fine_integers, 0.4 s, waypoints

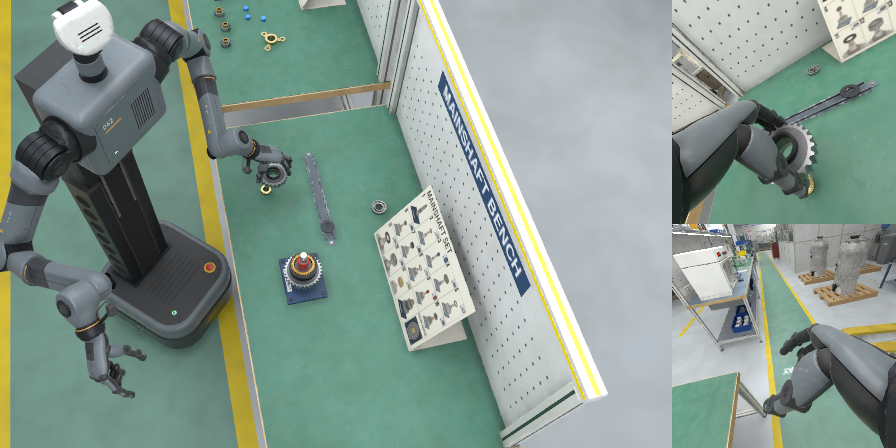R 515 -501 403, 62 25 -74, 29 -95 -8, 48, tips 17 2 124, 28 90 125, 6 44 75, -13 40 66. L 369 292 124, 9 -5 -100, -58 -82 -1, 86, tips 17 6 124, 28 -97 126, 6 -95 125, -14 -43 56. Base. Camera 1062 -663 1922, -21 44 -87, 85 52 6
51514,-50113,40347,-27525,-3716,-10319,4829,1688,232,12382,2751,9022,12541,560,4400,7484,-1313,4046,6642,36875,29185,12392,29700,-9466,1520,8570,1734,643,12382,2809,-9657,12619,560,-9499,12462,-1359,-4315,5607,0,0,0

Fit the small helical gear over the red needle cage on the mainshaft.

51427,-50167,40352,-27515,-3715,-10327,4835,1692,204,12380,2743,9056,12535,560,4401,7494,-1333,4050,6611,49969,20878,17924,26667,-15725,1478,7124,1946,-2947,12573,2709,-8056,12819,560,-7361,12175,-1349,-4319,5599,-7,0,4
